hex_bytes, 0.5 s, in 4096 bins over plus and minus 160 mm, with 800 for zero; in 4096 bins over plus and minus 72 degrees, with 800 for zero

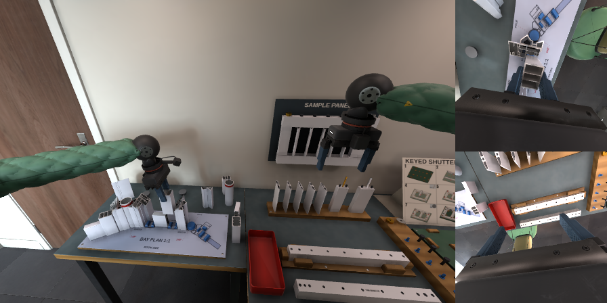R 338 267 420, 0 100 0, 100 0 -7, 110. L -243 450 499, 15 99 -1, -7 0 -100, 32. Base. Camera 641, 0 46 89, 100 0 0

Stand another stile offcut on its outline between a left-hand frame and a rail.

80080080080080080000078D7E6B46800800800C80800800800
